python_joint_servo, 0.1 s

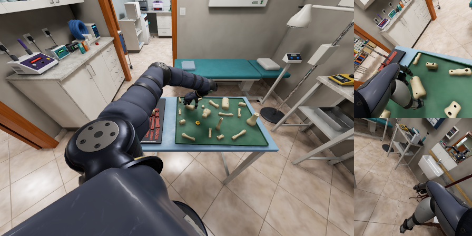R joints 41 123 -41 121 100 -46 23, 384 -492 284, 0 0 -100, 99 -17 0, 96, tips 15 -12 123, 21 106 124, 4 106 125, -13 107 122, -28 104 102. L joints 88 44 -118 62 75 -88 134, 572 489 35, 0 0 -100, 36 -93 0, 48, tips 15 -3 125, 15 -90 125, 6 -43 74, -10 -40 66, -21 -39 59. Torso joints 720. Base. Head 51 48. Camera 100 61 590, 43 52 -74, 77 -63 0
right.servo_j([0.708, 2.155, -0.722, 2.112, 1.744, -0.800, 0.404])
right.gripper.move(0.096)
right.move_thumb(0.015, -0.012, 0.123)
right.move_index(0.021, 0.106, 0.124)
right.move_middle(0.004, 0.106, 0.125)
right.move_ring(-0.013, 0.107, 0.122)
right.move_little(-0.028, 0.104, 0.102)
left.servo_j([1.542, 0.764, -2.066, 1.079, 1.305, -1.537, 2.338])
left.gripper.move(0.048)
left.move_thumb(0.015, -0.003, 0.125)
left.move_index(0.015, -0.090, 0.125)
left.move_middle(0.006, -0.043, 0.074)
left.move_ring(-0.010, -0.040, 0.066)
left.move_little(-0.021, -0.039, 0.059)
torso.move(0.720)
base.move(0.000, 0.000, 0.000)
head.move(0.884, 0.831)

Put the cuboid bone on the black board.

right.servo_j([0.708, 2.156, -0.721, 2.112, 1.745, -0.801, 0.403])
left.servo_j([1.529, 0.760, -2.061, 1.071, 1.300, -1.531, 2.338])
left.move_thumb(0.016, -0.003, 0.125)
left.move_middle(0.006, -0.044, 0.073)
head.move(0.882, 0.831)
